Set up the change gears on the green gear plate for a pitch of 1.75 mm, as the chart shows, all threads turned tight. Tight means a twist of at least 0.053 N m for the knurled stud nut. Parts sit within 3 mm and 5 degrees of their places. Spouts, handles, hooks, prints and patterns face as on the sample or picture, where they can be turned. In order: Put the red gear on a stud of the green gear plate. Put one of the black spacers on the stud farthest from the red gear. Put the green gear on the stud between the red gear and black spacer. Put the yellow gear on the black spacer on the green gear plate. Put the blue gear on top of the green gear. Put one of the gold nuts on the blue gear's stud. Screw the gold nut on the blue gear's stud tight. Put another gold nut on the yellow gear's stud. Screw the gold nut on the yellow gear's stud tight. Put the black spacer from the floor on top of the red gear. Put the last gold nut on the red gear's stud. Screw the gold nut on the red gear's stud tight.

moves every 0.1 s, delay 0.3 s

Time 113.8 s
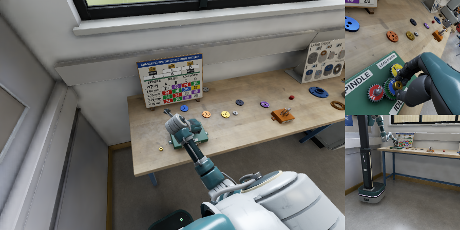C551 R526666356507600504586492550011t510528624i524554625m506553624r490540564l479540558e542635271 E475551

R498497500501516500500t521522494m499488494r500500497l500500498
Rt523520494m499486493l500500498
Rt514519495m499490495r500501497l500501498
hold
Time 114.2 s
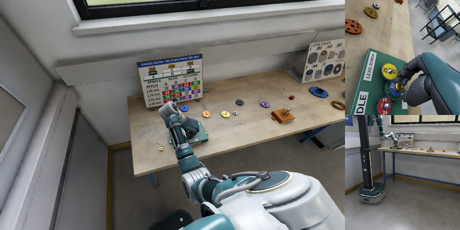C551 R526666355508600498599492489006t502532622i524551624m506554625r490540561l479540555e519631280 E475551

R499497503t506510498i498496498m498495497r500500499
Rt500499500i500499500m501500500r500499501l500499501
R499496502i500501500m501501500
R499495502t502498500i500501500m500501500r500500501
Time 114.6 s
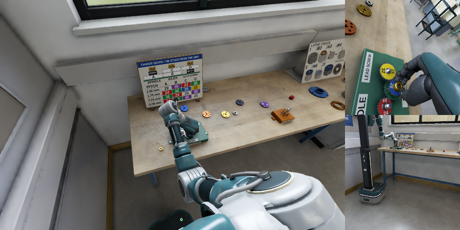C551 R526666355508600498599491485006t503532622i524553625m507554625r490540557l478541552e517631280 E475551

R499495501500494500500t502498500i500502499m500501499
R499496500500483500500t502498500i500503500m500501499e519507492
R500497499501470500500t507492501i500512500m500510498r500500502l501500502e532511483
R501498498501460500500t509492502i500513501m500513499l501499503
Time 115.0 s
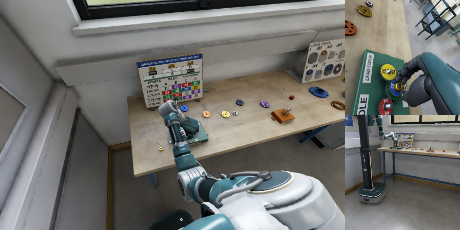C551 R526665355509600499598491485010t501530622i524554625m508557626r490539558l478540553e517630280 E475551

R501499497500455500500t509495502m499510500r500501505l501498503
R500500498500453500500t506500501m499503501l500499503e558505476
R500501498501453500500t504503500i499502500r500501503
R501502498501453501500r500500502e567493483
